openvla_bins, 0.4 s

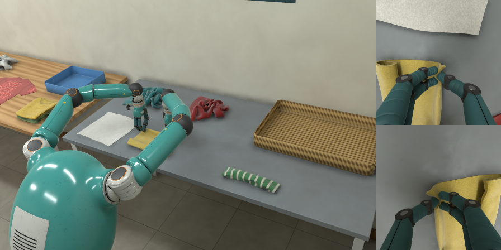R -71 55 1920, 9 81 58, -50 54 -68, 0, tips 0 -7 143, 12 8 144, -12 8 145. L -234 16 2006, 11 81 58, 50 -54 68, 0, tips 0 6 143, 12 -8 144, -12 -7 144. Base. Camera 1153, -10 -82 -56

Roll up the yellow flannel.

119 118 107 137 131 122 0 128 128 128 128 128 128 128 128 128 119 118 107 138 130 123 0 128 128 128 128 128 128 128 128 128 128 128 128
